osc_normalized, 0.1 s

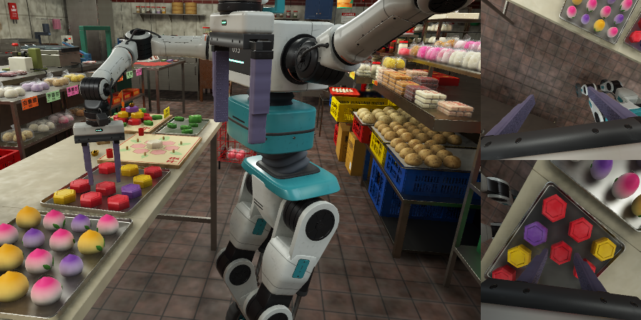R 500 -128 47, 0 0 -100, 100 -9 0, 62. L 325 408 323, 0 0 -100, 0 -100 0, 128. Base. Camera 562 933 467, -40 -85 -34, -91 41 2

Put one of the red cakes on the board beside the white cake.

[0.004, -0.001, -0.046, 0.000, 0.000, 0.000, 0.03, 0.000, 0.000, 0.000, 0.000, 0.000, 0.000, -1.00, 0.000, 0.000, 0.000]
